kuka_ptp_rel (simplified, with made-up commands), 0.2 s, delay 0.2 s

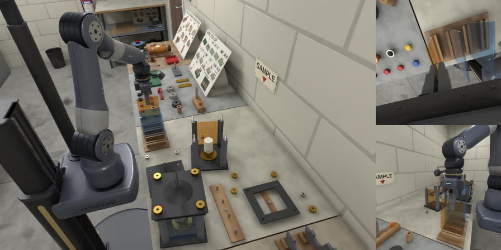R joints -56 22 99 0 59 55, 276 317 1016, 0 0 -100, 0 -100 0, 4. Torso joints 535. Base. Camera 257 -685 1652, 16 76 -63, 97 -24 -5

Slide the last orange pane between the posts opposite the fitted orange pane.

PTP_REL {A1 0.34, A2 -3.33, A3 -5.60, A4 -0.01, A5 8.94, A6 -0.34}
GRIP(0.0)
